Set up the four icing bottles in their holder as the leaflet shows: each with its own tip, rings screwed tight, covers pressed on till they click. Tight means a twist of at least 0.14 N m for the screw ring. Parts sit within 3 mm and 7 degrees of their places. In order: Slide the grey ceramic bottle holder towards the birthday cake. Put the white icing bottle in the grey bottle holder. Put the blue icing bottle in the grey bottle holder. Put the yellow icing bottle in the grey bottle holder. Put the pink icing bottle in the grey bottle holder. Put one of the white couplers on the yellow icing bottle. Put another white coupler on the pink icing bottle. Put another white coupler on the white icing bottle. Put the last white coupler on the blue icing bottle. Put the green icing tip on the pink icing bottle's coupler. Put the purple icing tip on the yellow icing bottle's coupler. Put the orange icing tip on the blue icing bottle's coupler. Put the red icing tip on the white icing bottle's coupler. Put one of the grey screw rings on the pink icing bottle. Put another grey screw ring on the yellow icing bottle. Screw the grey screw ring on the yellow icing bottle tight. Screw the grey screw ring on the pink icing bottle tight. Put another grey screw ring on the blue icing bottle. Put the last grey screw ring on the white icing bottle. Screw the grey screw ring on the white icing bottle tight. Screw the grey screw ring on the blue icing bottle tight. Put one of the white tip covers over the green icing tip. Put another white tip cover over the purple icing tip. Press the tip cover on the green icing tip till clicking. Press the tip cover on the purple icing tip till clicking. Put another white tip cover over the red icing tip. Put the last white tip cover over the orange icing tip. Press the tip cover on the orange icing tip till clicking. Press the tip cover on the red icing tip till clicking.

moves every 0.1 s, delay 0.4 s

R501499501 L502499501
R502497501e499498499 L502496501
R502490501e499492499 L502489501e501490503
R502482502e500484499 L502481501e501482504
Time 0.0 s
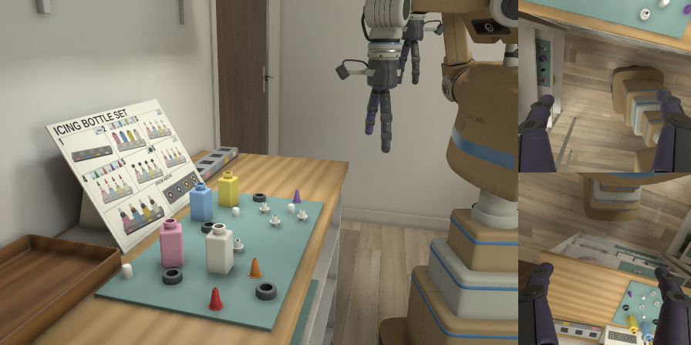C518 R603525541500600500496500400126t500426646i500574647e643468580 L559546448500600500505500600126t500575646i500426647e613481440

R502476501e503479495 L502475501e500479506
R502472501e507479491 L501472501e497480508
R501473501e505479492 L501472501e496481508
R501476501e501479496 L501476501e496482505
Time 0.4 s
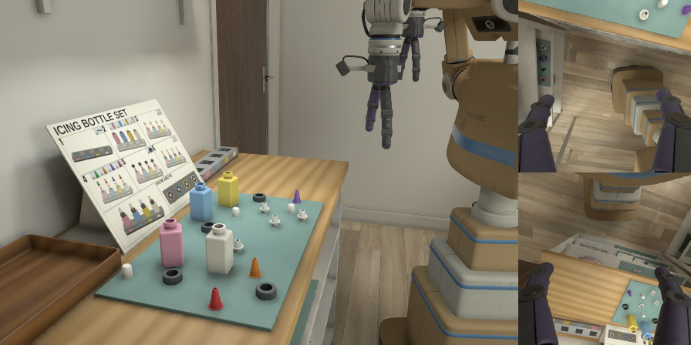C518 R603519541500600500496500400126t500426646i500574647e644464579 L559540448500600500505500600126t500575646i500426647e614476441

R501478501e499480498 L501478502e497481504
R501480501e496480501 L501480502e499480502
R501486502e490482506 L502486501e498484497
hold
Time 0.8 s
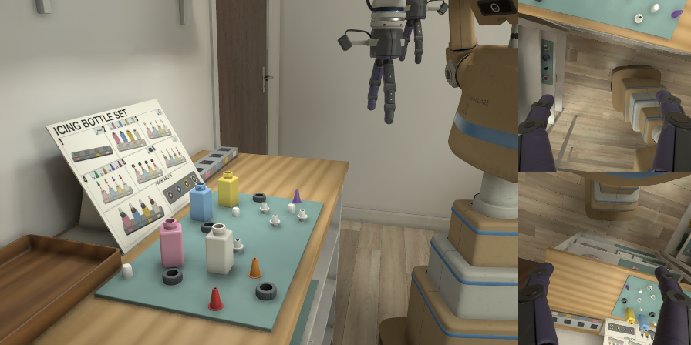C518 R603510541500600500496500400126t500426646i500574647e646454577 L559531448500600500505500600126t500575646i500426647e614467443

hold
L501499501
hold
hold
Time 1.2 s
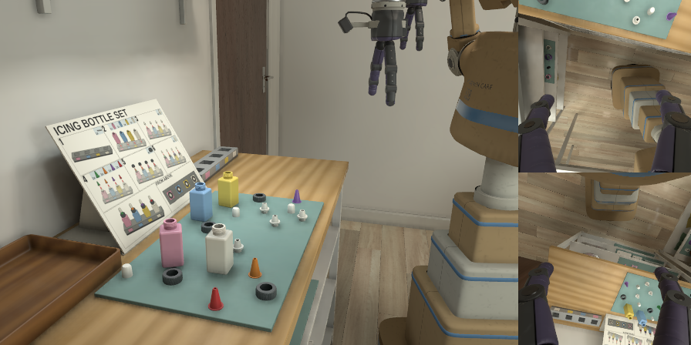C518 R603504541500600500496500400126t500426646i500574647e644447578 L559525448500600500505500600126t500575646i500426647e614460442

R499506512500491500500e493498520 L499500506500501502500
R496515523500480500500e490497538 L496503512500502504500e501499496
R494522533499472500500e490500546 L494505518500503505500e500502495
R494526540499466500500e488504547 L492506520500503506500
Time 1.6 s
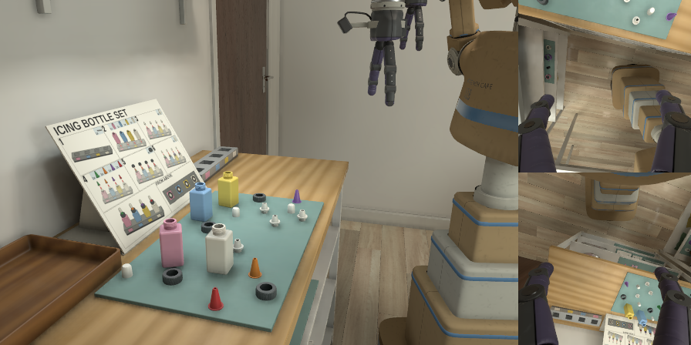C518 R603504541500600500496500400126t500426646i500574647e644447578 L559525448500600500505500600126t500575646i500426647e614461443

R493528542500463501500e489507544 L491507520501503506500
R493527541500464501500e491508538 L491507520501504506500
R493528542500463500500e489512537 L491507520501504507500
R492527541500464500500e491513533 L491507521501504507500
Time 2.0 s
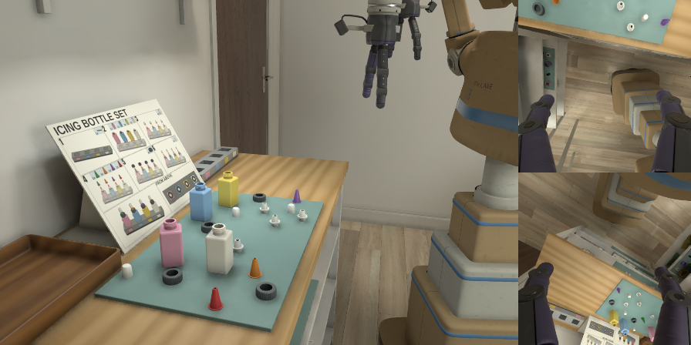C518 R600515557500600500541499409126t500426646i500574647e640447598 L555528456493600500509501600126t500575646i500426647e614461440

R492528542501463501500e493514531 L491508521501504507500
R492528542501463501500e491517531 L491507521502504507500
R493528542501463501500e491519530 L491507520502504507500
R492528541501463501500 L490507519501504507500
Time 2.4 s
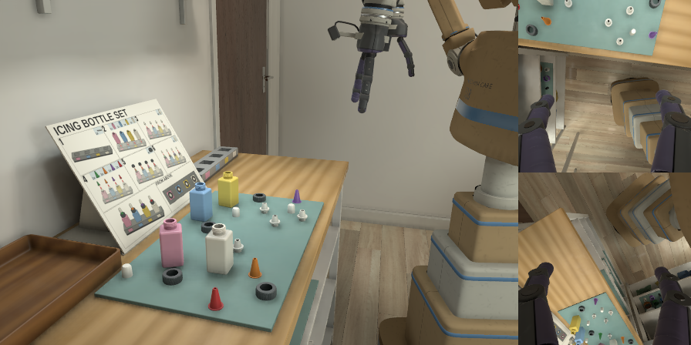C518 R596526572501600499579499439126t500426646i500574647e636452615 L550531464485599502514501599126t500575646i500426647e612463439

R491527541502463500500 L491507519501504506500
R489523540504465501500e493517517 L491507519502504506500
R482517540508469503500 L491508519502503507500
R475510538512473505500 L491508518502503507500
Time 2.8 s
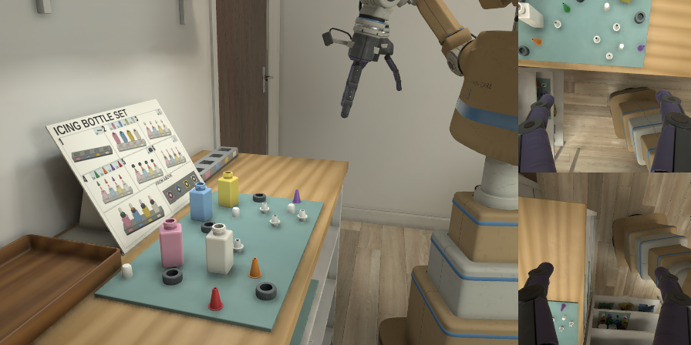C518 R592539591500600499600500491126t500426646i500574647e634460629 L545535473475597504520501598126t500575646i500426647e610465439

R470504536515477507500 L491507518502504506500
R467500535517480509500 L491507518502504506500
R466498535518481511500 L490508519502504506500
R466497535517482513500 L490508519502504507500
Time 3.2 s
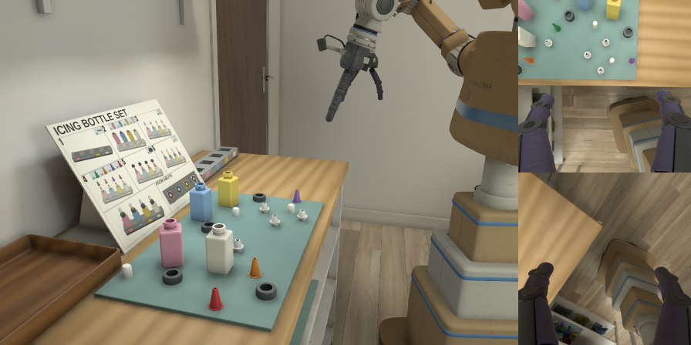C518 R584548609496600508592501538126t500426646i500574647e631465633 L541539482467594508525501597126t500575646i500426647e607468441

R467498535515482514500e499511513 L491507519502504507500
R467498536514481515500e501520524 L491507519503504506500
R467498536513481516500e504528532 L491508519503504506500
R468498534512482517500e508536537 L491507518502504506500
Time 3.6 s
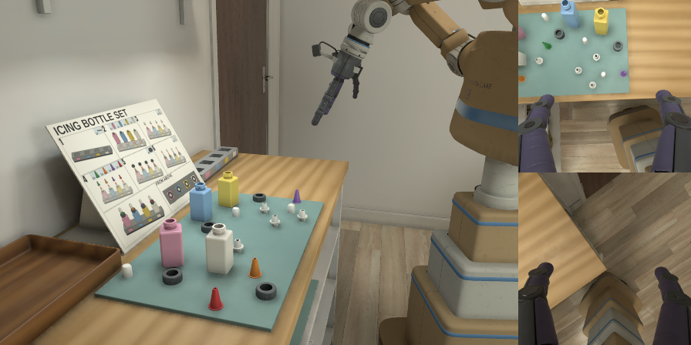C518 R569549625477593528577500564126t500426646i500574647e629465632 L535543490459590513531501595126t500575646i500426647e604471443

R472498530510485515500e511539536 L492506515502503506500
R479498524507488513500e511535528 L494505511502502505500
R489497513504494508500e508520516 L498502505
R497496504502498504500
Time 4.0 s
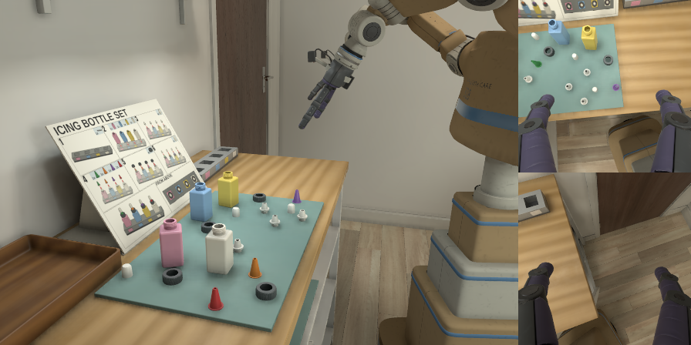C518 R553549643447578533553500585126t500426646i500574647e632477645 L530547500452586519537501593126t500575646i500426647e601474446

hold
hold
hold
R501498499
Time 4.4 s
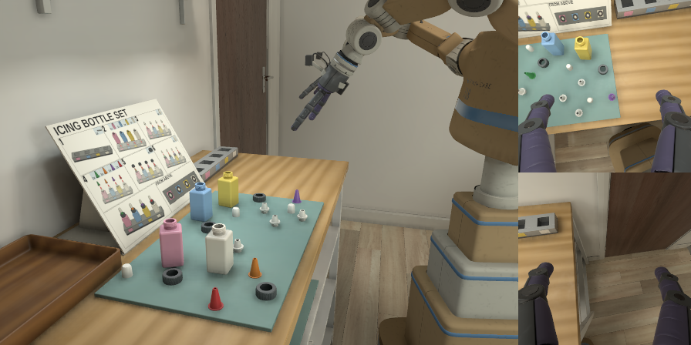C518 R548549648438571532546500589126t500426646i500574647e636486653 L529548503449584520538501592126t500575646i500426647e600476447

R501497498 L502498499
R502496497 L503497499
hold
hold
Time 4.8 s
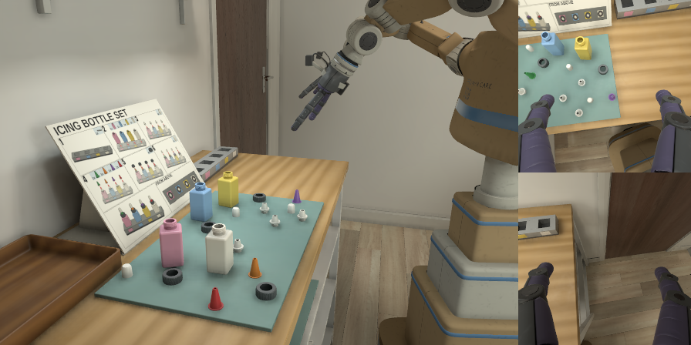C518 R548549648437571533546500589126t500426646i500574647e636486653 L529548503449584521538500592126t500575646i500426647e600476447

hold
B501502501
B506508505
B515517511
B523527518
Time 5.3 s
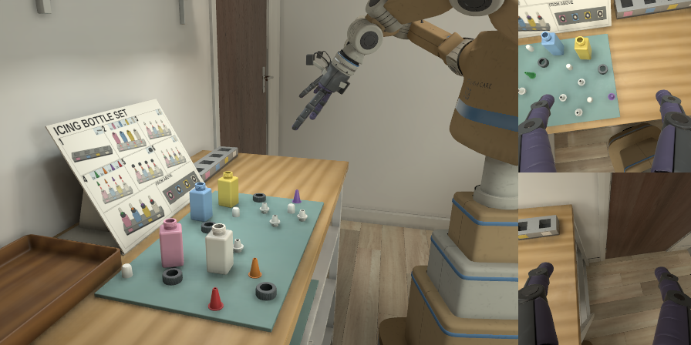C518 R548548648437571532546500589126t500426646i500574647e636486653 L529548503449584521538500592126t500575646i500426647e600476447

R498498496 B529535524
B533541527
B536544529
B536545530
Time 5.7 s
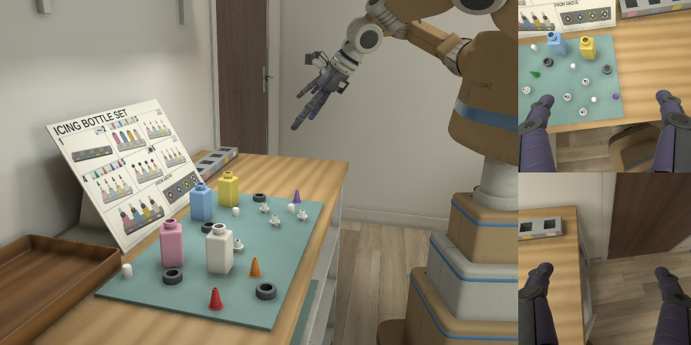C518 R541548640436571531544501590126t500426646i500574647e625486645 L526547495449584519536501593126t500575646i500426647e596476438

B535544529
B532539526
B527532521
B520524516
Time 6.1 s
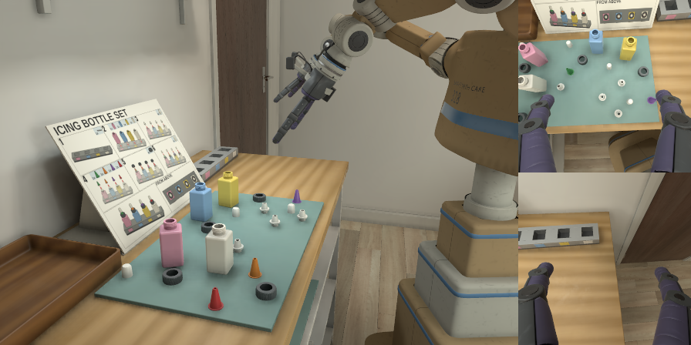C518 R513548607434571525535500594126t500426646i500574647e600486623 L512548460447584514527500596126t500575646i500426647e588476413

L502498501 B512514510
hold
hold
hold
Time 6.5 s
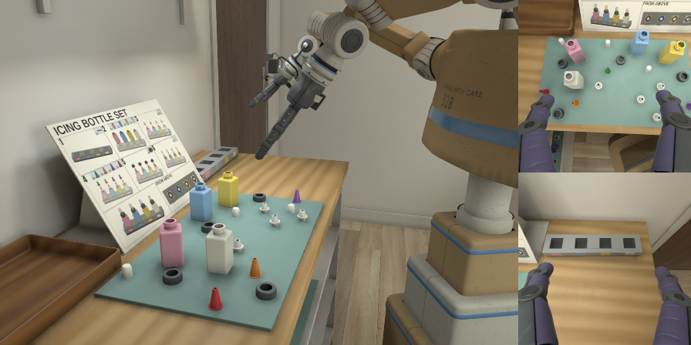C518 R496548582432571521529500596126t500426646i500574647e582486604 L504548436446584511521500598126t500575646i500426647e584476394

hold
hold
hold
hold
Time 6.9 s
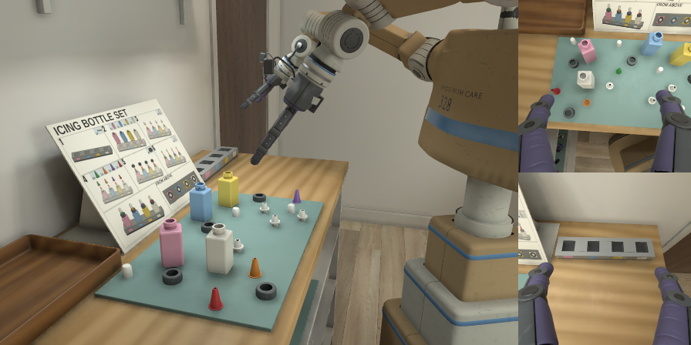C518 R495548580432571520529500596126t500426646i500574647e580486603 L504547434446584511520500598126t500575646i500426647e583476393

hold
R493508502t500510500i500490500e492511499
R484518504500500499500t500512500i500488500e486520498
R477527507499499498500t500511500i500489500e484523496
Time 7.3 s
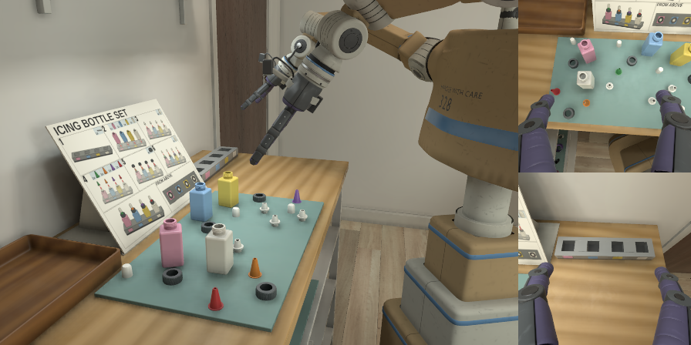C518 R494548580432571520529500596126t500426646i500574647e580486602 L503548434446584511520500598126t500575646i500426647e583476393

R473532508499499498500t500508499i500490499
R471535509500499498500t500506500i500489500
R470535509500499498500t500505500i500489500
R470535509499499499500t500506500i500488500e479526484
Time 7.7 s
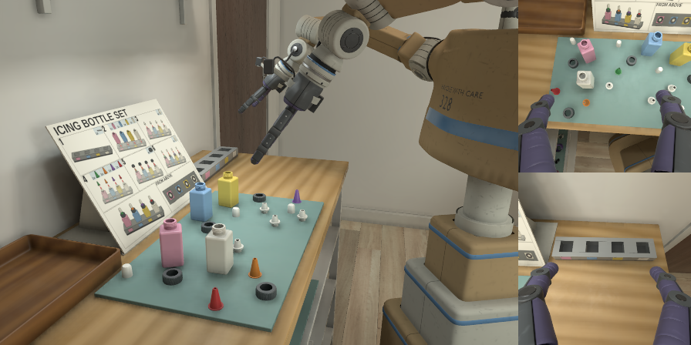C518 R488556582434572519528500596108t500437646i500562647e575493602 L503548434446584511520500598126t500575646i500426647e583476393

R470535509499499499500t500507500i500489500
R471535510500499498500t500508500i500489500
R471534509500499499500t500508500i500495500
R475529507500499499500t500508500i500495500
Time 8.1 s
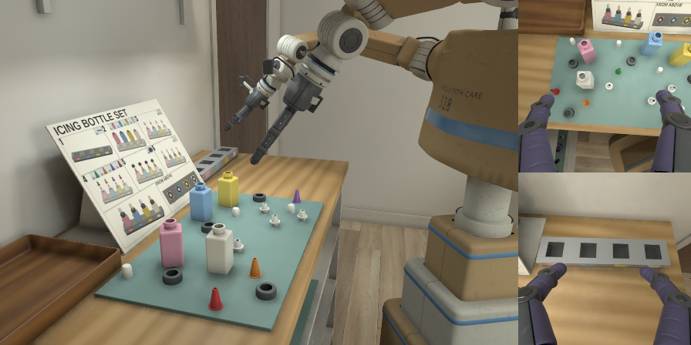C518 R474572587437575518528500596087t500445646i500549647e567501596 L503548434446584511520500598126t500575646i500426647e583476393

R481521505t500508500
R491510502t500496500i500498500
Rt500505499i500487498
R502497499t500504500i500499500
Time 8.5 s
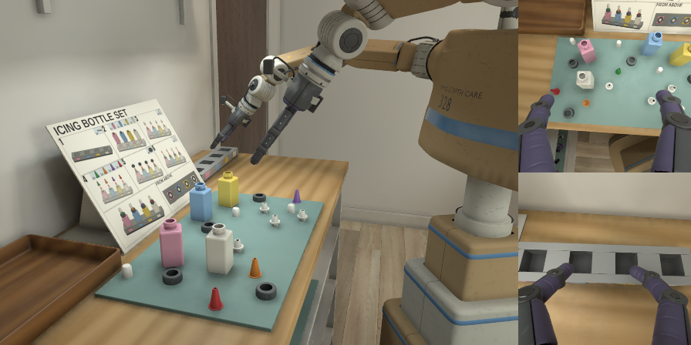C518 R463587591439578517527500596069t500454646i500540647e557513583 L503548434446584511520500598126t500575646i500426647e583476393

Rt500509499i500491498
R502499498t500502500i500506500
R502504498499500500500
R502509498
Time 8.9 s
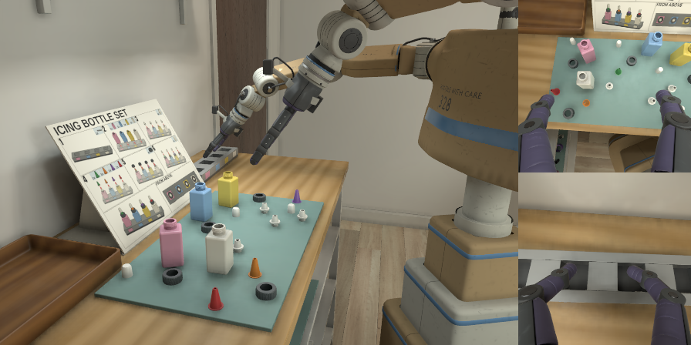C518 R459591592439578517526500596054t500460646i500531646e555517578 L503548434446584511520500598126t500575646i500426647e583476393

R503512498
R503511498
R503510498
R503508499
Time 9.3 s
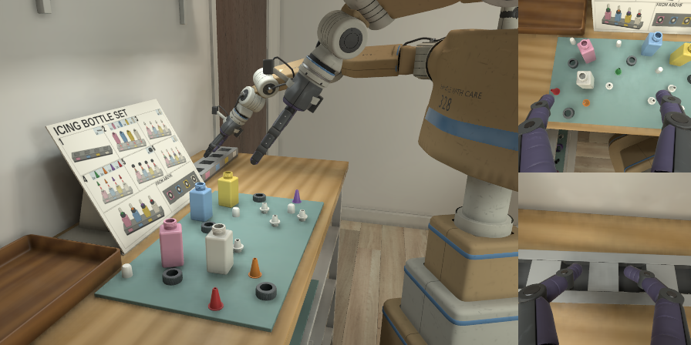C518 R459593592439578516526500596056t500463646i500536646e554520577 L503548434446584511520500598126t500575646i500426647e583476393

R503504499
hold
hold
hold
